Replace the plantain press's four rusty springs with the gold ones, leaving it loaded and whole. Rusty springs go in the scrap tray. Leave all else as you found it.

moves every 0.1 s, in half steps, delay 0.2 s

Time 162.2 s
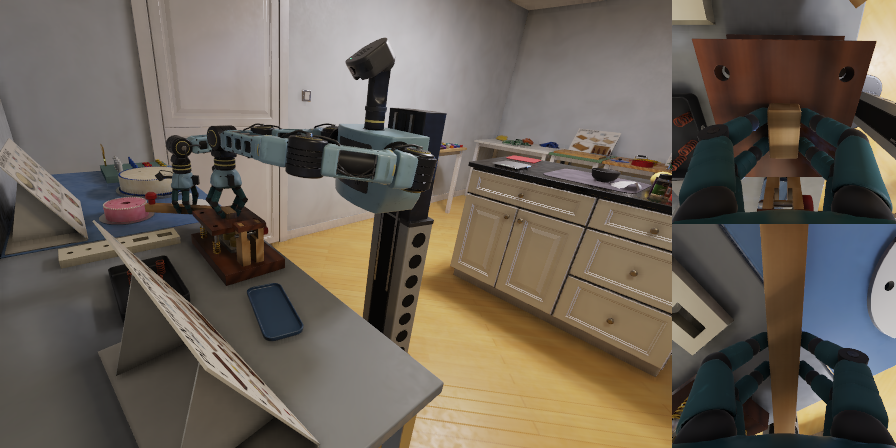C522 R375606524500600500495500600023t519481630i519520631m481520630r481480630e436546571 L426591484500600499578501563026t519521630i519479630m481479630r481521630e490536442

hold
hold
L505506497
L505514497
L505526497
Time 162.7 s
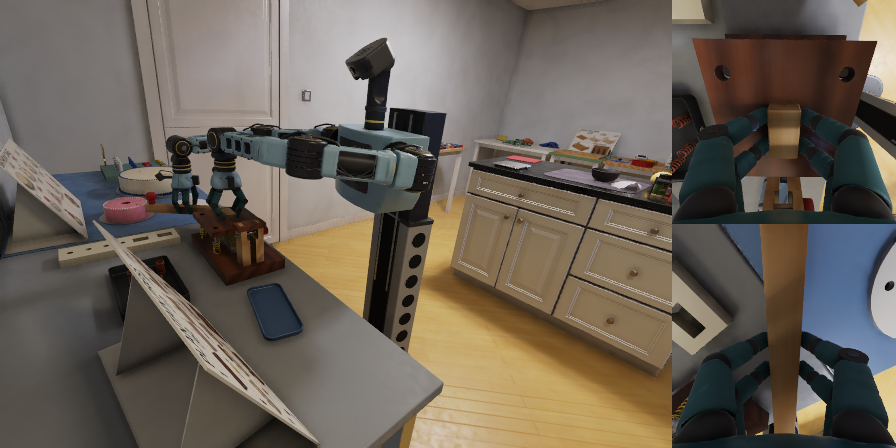C522 R375606524500600500494500600023t519481630i519520631m481520630r481480630e436546571 L425592484500600499578501563026t519521630i519479630m481479630r481521630e490537441

Rt500519492i500466482m500467481r500531485 L507532497
L507528497
L507520497
hold
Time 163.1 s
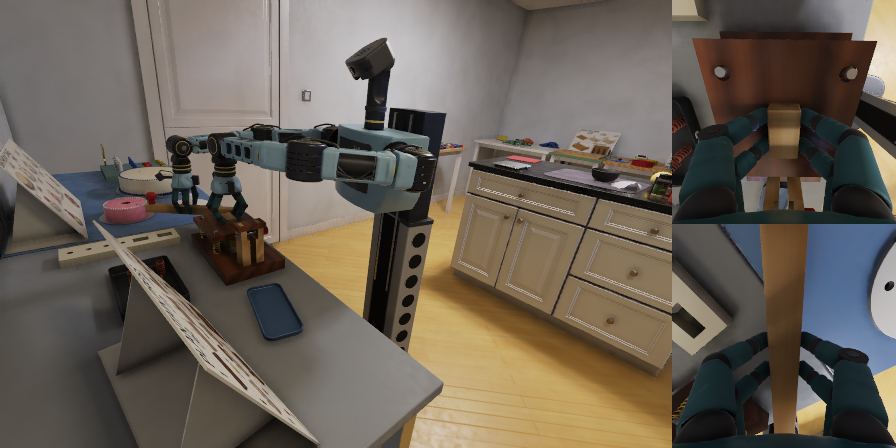C522 R375606524500600500495500600023t519480630i519520631m481520630r481480630e436546571 L425596484500600499578501563026t519521630i519479630m481479630r481521630e490539441

hold
hold
L505498497
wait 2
R512486500500506502500 Lt500486495i500525489m500524489r500475489
R520474503500514502500 L505494497t500495498i500509497m500509497r500491497
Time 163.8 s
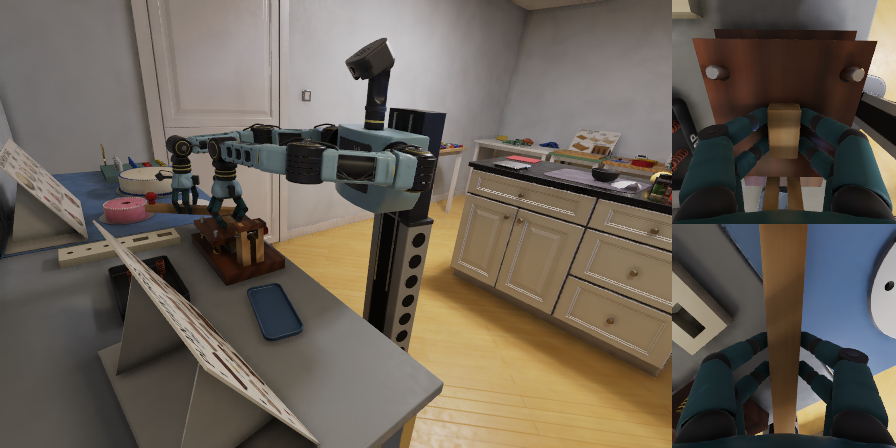C522 R375606524500600500495500600023t519480630i519520631m481520630r481480630e436546571 L426598484500600499578501563026t519521630i519479630m481479630r481521630e490540441

R535454506501526504500 L505476497t500501500i500499500m500499500r500501500
R547438508501536504500 L507456495500498502500t500503500i500497500m500497500r500503500
R557426510503544505500 L515434493499488504500t500504500i500495500m500495500r500504500
R561424509503548505500 L528424489501476506500t500508500i500492500m500492500r500508500
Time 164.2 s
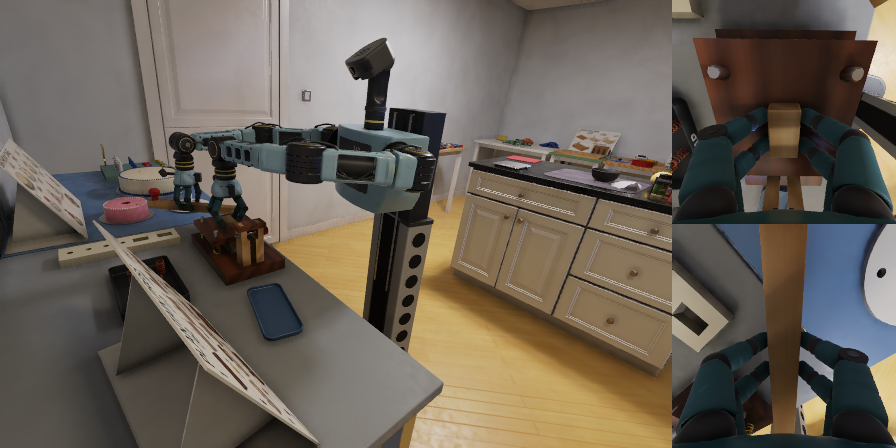C522 R378602525499600501503500600023t519480630i519520631m481520630r481480630e436545575 L425597484500600499578501563029t519523630i519477630m481477631r481523631e490540441

R562430503504550503500 L539430484500458510500
R562438494504550503500 L550442478502444513500t500504501
R564448483504550503500 L557452473502436514500
R568458473503548505500 L562458470503432517500i500499501
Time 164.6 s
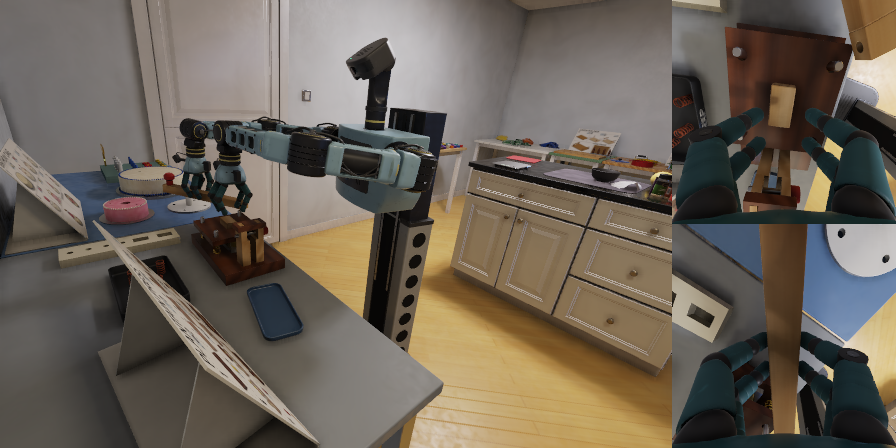C522 R388590526496600503533499594023t519480630i519520631m481520630r481480630e439541584 L431584482494600499564505577044t519531630i519470630m481470631r481530631e493532433

R570468461503548505500 L564464470503430517500
R571478453503548505500e495486483 L566472471503430517500
R571486443504550503500 L564480470504430515500
R572492437504550503500 L564488470504430515500
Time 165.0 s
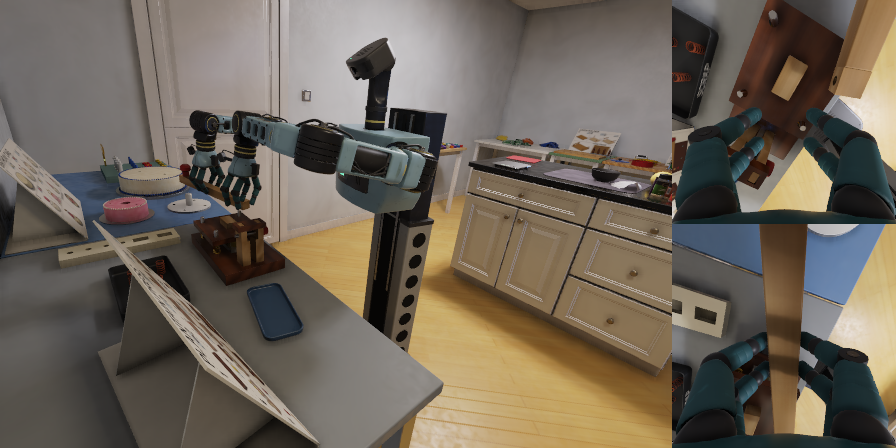C522 R399584521494600506558499582023t519480630i519520631m481520630r481480630e439539584 L440578477485599496529508595046t519531631i519469631m481469631r481531631e499527422

R572496433503546505500 L564496470504430515500e535476461
R570500433501542504500 L566506471502430514500
R566506432502534502500 L568514471501430516500
R562512434500526502500 L568522471501430516500
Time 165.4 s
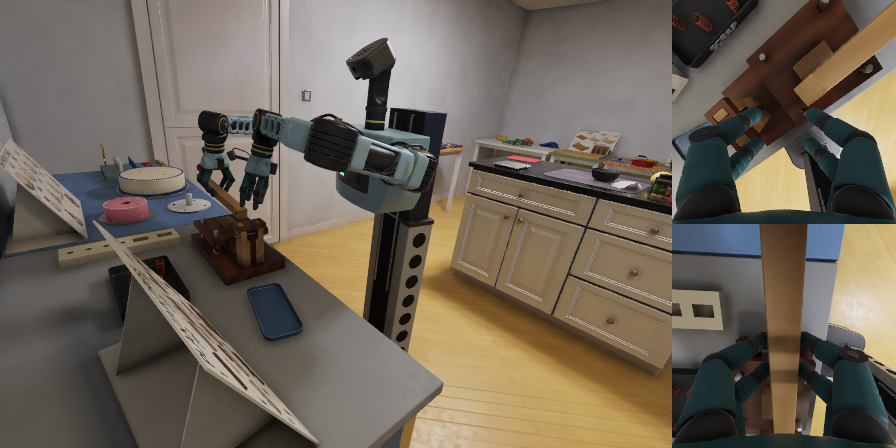C522 R410584511493599510577499563023t519480630i519520631m481520630r481480631e437537578 L450577472478597491490507599046t519531631i519469631m481469631r481531631e505523414

R549514441 L566526473501432516500
R536512455 L562528472502434514500
R521508473500502500500 L553524477502444513500
R512502488 L539518484503458509500
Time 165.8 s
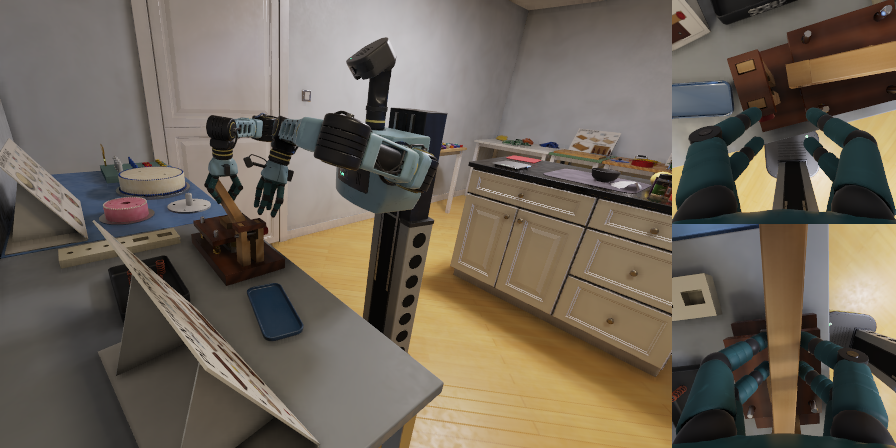C522 R418586502493599511584500554023t519480630i519520631m481520630r481480631e436538572 L459580468474595483456504590046t519531631i519469631m481469631r481531631e509522411

L526512492501476504500
L513506496
hold
hold
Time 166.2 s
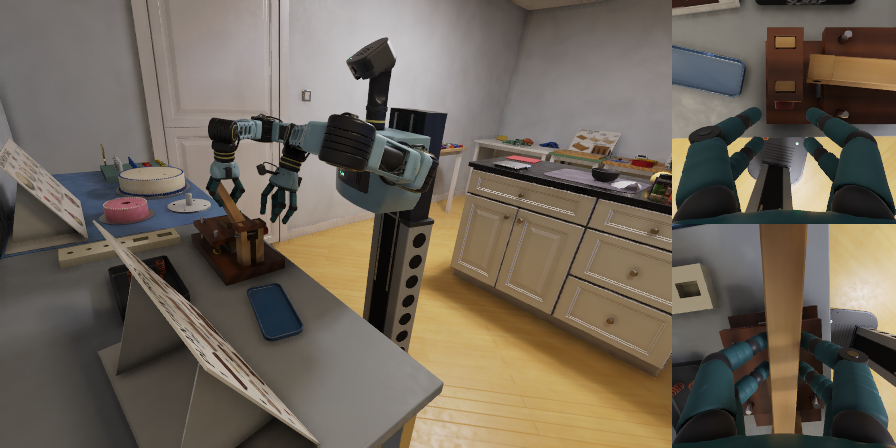C522 R419586499493599511584500554023t519480630i519520631m481520630r481480631e435538569 L465583465473594479437500578046t519531631i519469631m481469631r481531631e511522408

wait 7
L502498502
hold
hold
L502500500
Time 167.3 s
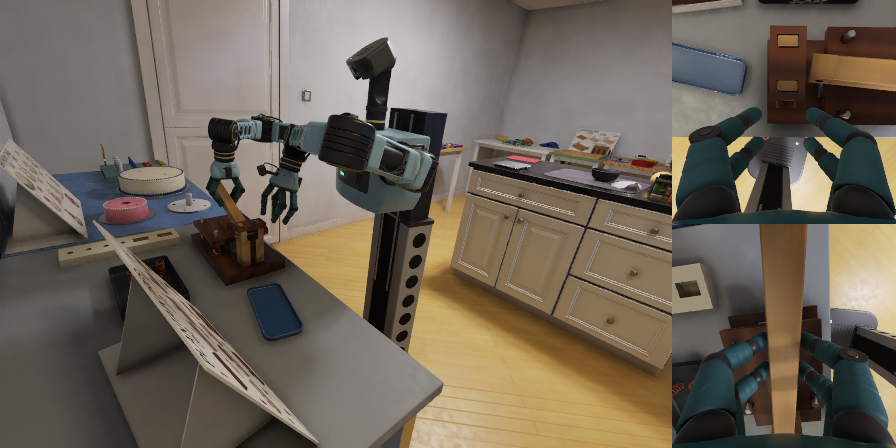C522 R419586499493599511584500554023t519480630i519520631m481520630r481480631e435538569 L465583465474594478437500577046t519531631i519469631m481469631r481531631e511522408

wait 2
R507498497498500498500 L500504500
R511500496 L498512498
R511500496499500496500 L496524497
R509500495498500498500 L493534495
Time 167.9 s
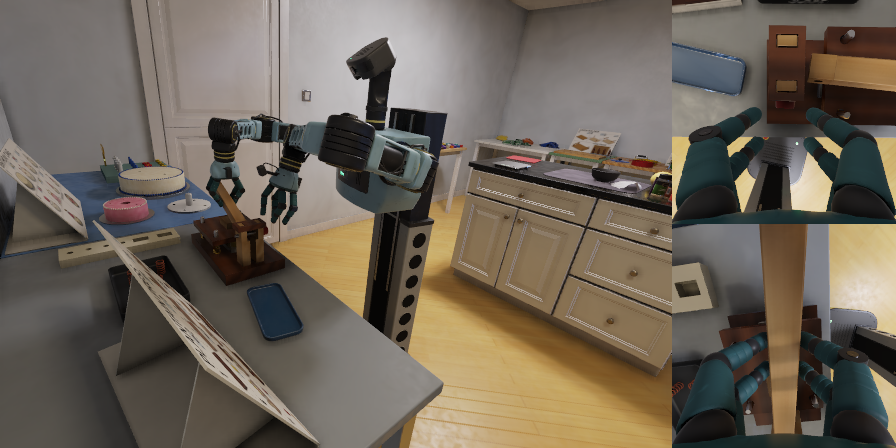C522 R420587499494599510584500554023t519480630i519520631m481520630r481480631e435538569 L465584465474594478437500577046t519531631i519469631m481469631r481531631e511523409

R507498493 L491542494
R507498493 L491544494
R507496493 L493536495
R507496495 L497526495
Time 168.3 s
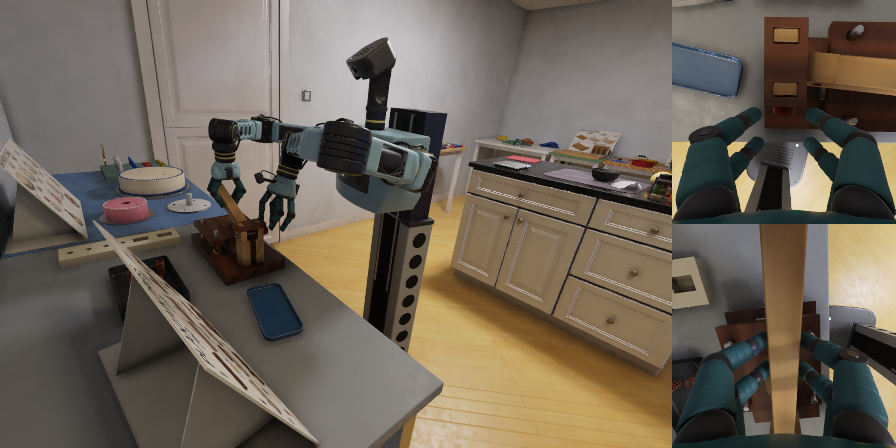C522 R421587498495599510584499554023t519480630i519520631m481520630r481480631e435538568 L463590465474594478437500577046t519531631i519469631m481469631r481531631e510525408

R508494499 L498514498
R508492501
hold
R506494501
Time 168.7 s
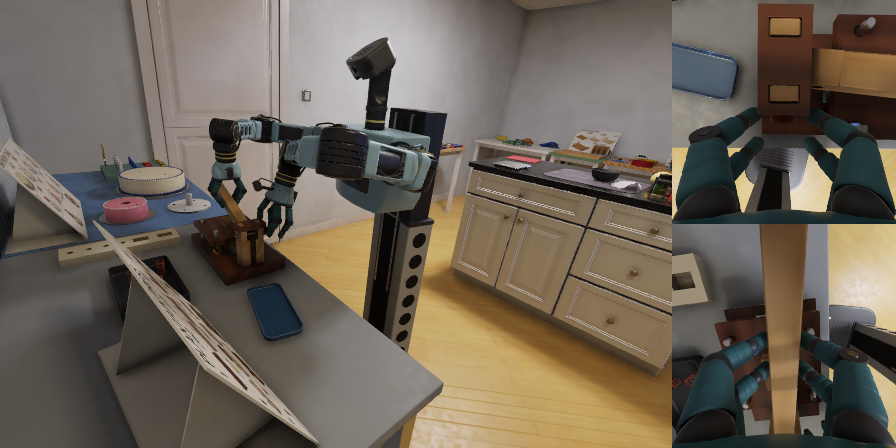C522 R422587497495599510584499554023t519480630i519520631m481520630r481480631e435538568 L462594464474594478437500577046t519531631i519469631m481469631r481531631e509527408

R507496497
R507500493
R498510486494494497500
R489522482489486492500
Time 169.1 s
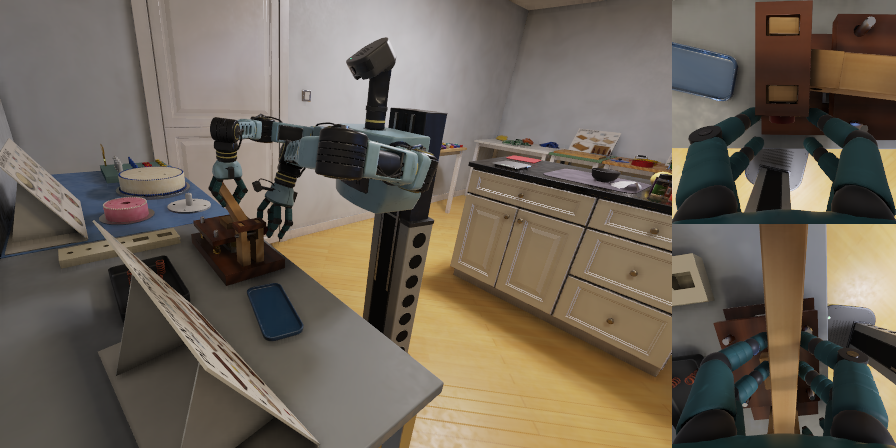C522 R422586497495599510584499554023t519480630i519520631m481520630r481480631e435538568 L462594464474594478437500577046t519531631i519469631m481469631r481531631e509528409

R479530478484480489500
R477532478484480489500
R485522483487486492500
hold
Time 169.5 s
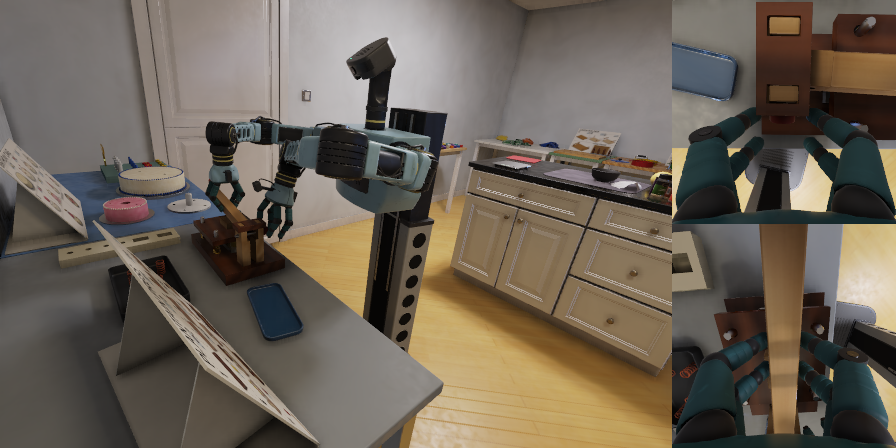C522 R420590494499600504580498560023t519480630i519520631m481520630r481480631e435540567 L462594464474594478437500577046t519531631i519469631m481469631r481531631e509528408

hold
hold
hold
hold
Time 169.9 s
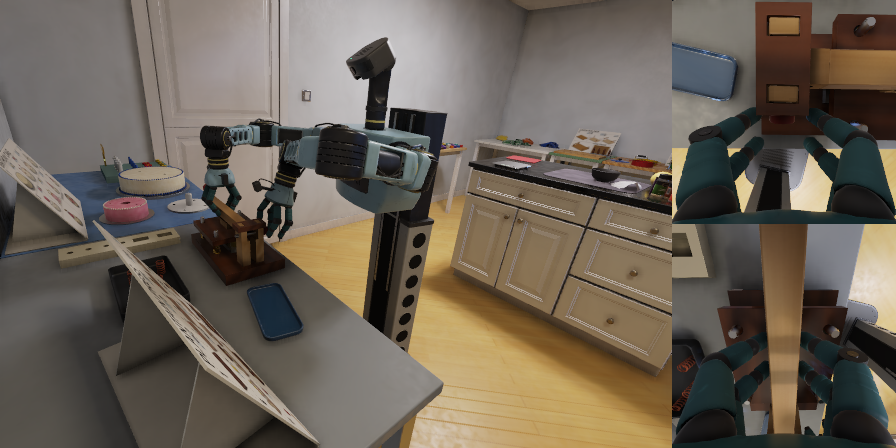C522 R419592492502600500577499564023t519480630i519520631m481519630r481480631e435542567 L462594464474594478437500577046t519531631i519469631m481469631r481531631e509528408

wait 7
Lt500488500i500512500m500511501r500489501
hold
Lt500488500i500513500m500512500r500488500
Lt500495500i500506500m500506500r500494500
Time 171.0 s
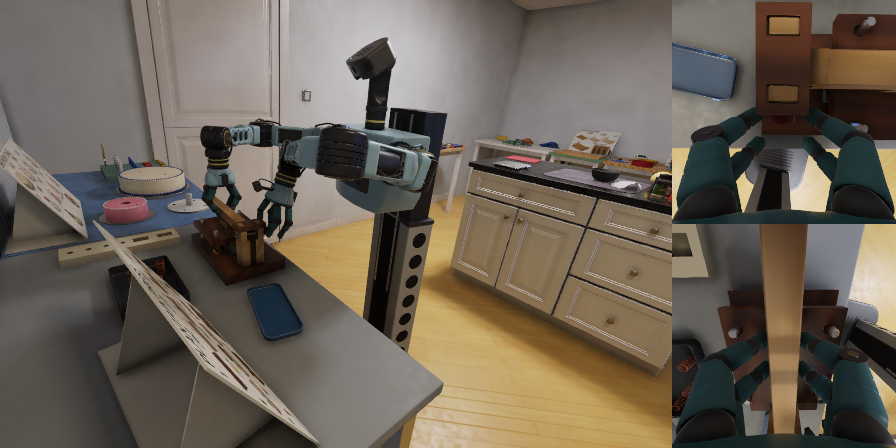C522 R419592492502600500577499564023t519480630i519520631m481519630r481480631e435542567 L462594464474594478437500577030t519522631i519476632m481476631r481524631e509528408

Lt500499499i500502499m500502499r500498499
Lt500493497i500512495m500511496r500489496
Lt500487495i500522491m500519492r500481492
Lt500483493i500527488m500524489r500476489
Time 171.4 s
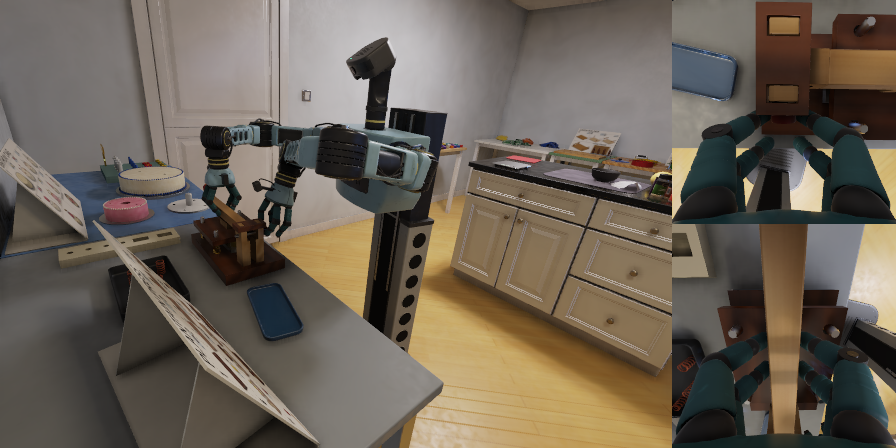C522 R419592492502600500577499564023t519480630i519520631m481519630r481480631e435542567 L462594464474594478437500577023t519519631i519480632m481481631r481518631e509528408

Li500526488m500517491r500483491
Lt500483494m500511495r500489495
Lt500485495i500524490m500509496r500491496
Lt500486495i500523491m500508497r500492497
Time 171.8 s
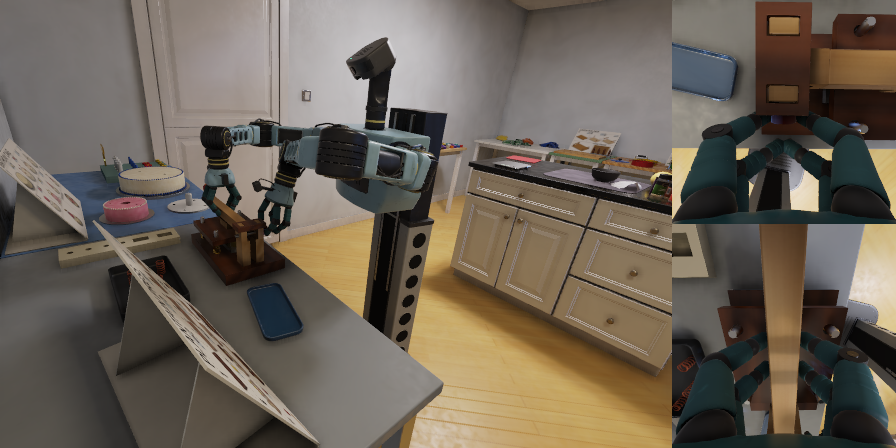C522 R419592492502600500577499564023t519480630i519520631m481519630r481480631e435542567 L462594464474594478437500577019t519517630i519482631m481494626r481506626e509528408

L506498503t500487495i500521491m500507497r500493497
L513498508t500488496i500519493m500505498r500495498
L524498516t500490497i500517494m500503499r500497499
L536500526i500516494m500502499r500498499
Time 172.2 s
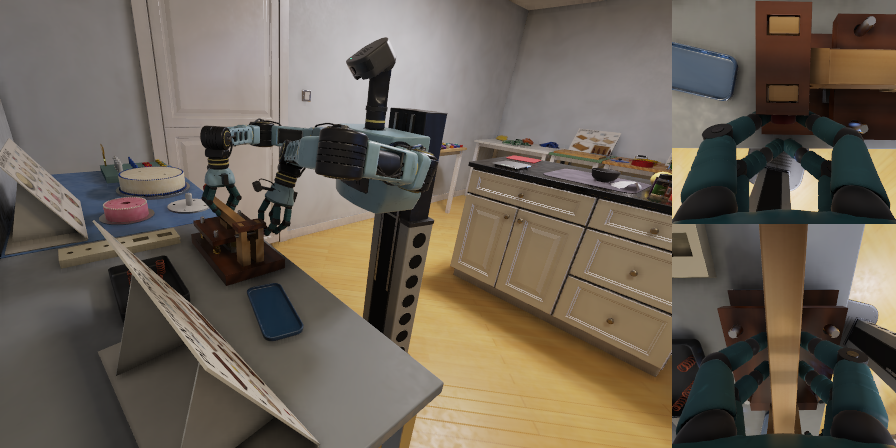C522 R419592492502600500577499564023t519480630i519520631m481520630r481480631e435542567 L462594464474594478437500577019t519517630i519481631m481494627r481506627e509528409

L545500534t500491497i500515494m500501499r500499499
L552500539t500492498i500514496m500500499r500500499
L548498537i500513496m500499500r500501500
L540498529e489490516
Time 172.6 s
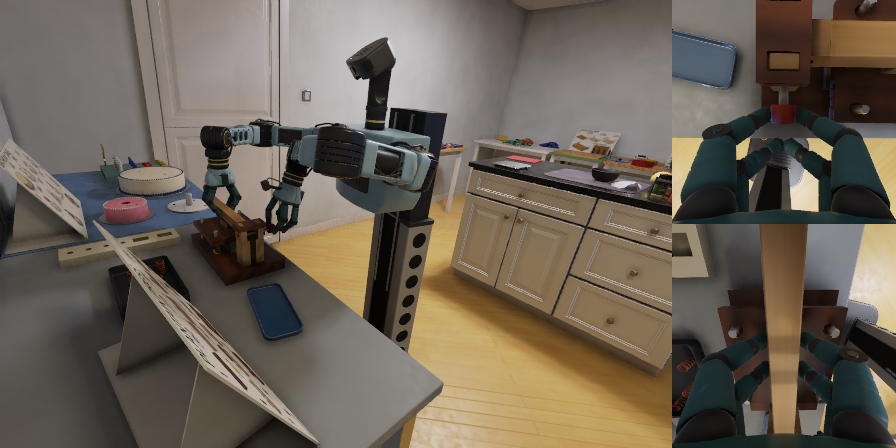C522 R419592492502600500577499564023t519480630i519520631m481519630r481480631e435542567 L469594469474594478437500577020t519517631i519481631m481493627r481507627e507527411

L525498519
R502496498 L515500509500500500500
Lt500493498i500512496
Lm500499501r500501501
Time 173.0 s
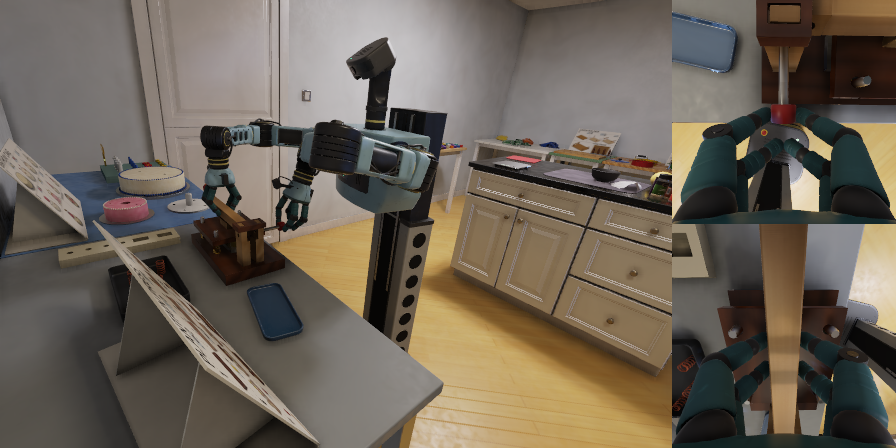C522 R419592492502600500577499564023t519480630i519520631m481519630r481480631e435542567 L473594473474594478437500577020t519517631i519481631m481492627r481508627e506526413

L502498500
Li500511496
R504498501 Lt500494498m500499500r500501500
Li500510496m500499500r500501500
Lt500495498i500509497m500498500r500502500
R505498497 Lt500494498i500510497m500499500r500501500
R510498491 Lt500493498i500512496m500501500r500498500
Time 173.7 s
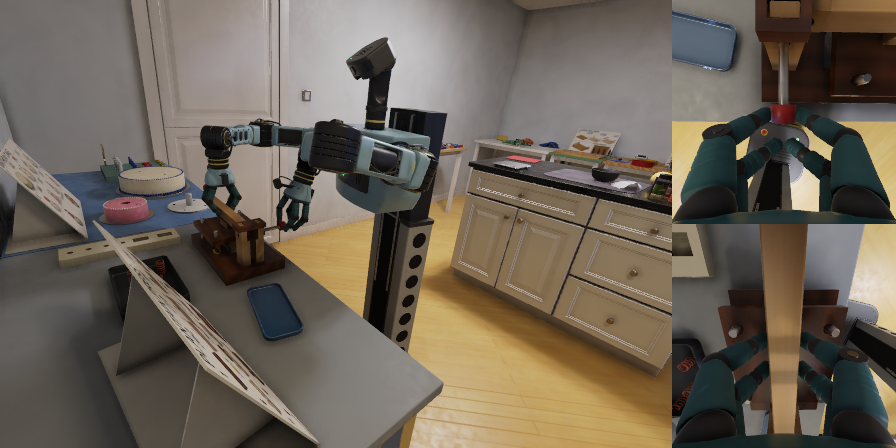C522 R419592492502600500577499564023t519480630i519520631m481519630r481480631e435542567 L474594473474594478437500578021t519518631i519481631m481491628r481509628e506526413

R515498484 Lt500491497i500515495m500505499r500495499
R522498477 Lt500490496i500516494m500506498r500495498
R520498477 Lt500491497m500504499
R517498483 Lt500492497i500514495m500501499r500499499
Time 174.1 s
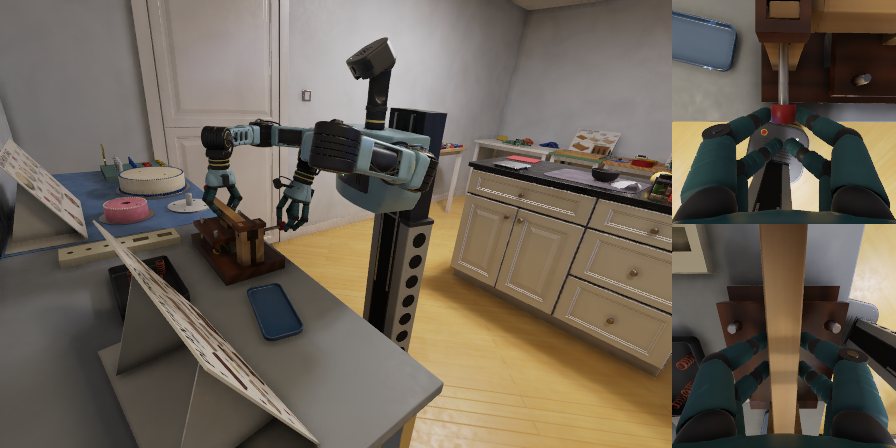C522 R420592491502600500577499564023t519480630i519520631m481519630r481480631e435542566 L473594473474594478437500578020t519517631i519481631m481492628r481507628e506526413

L500500498t500493498i500513496m500499500r500501500
L498500498i500512496
R504498499 L493500493
L490498490i500513496
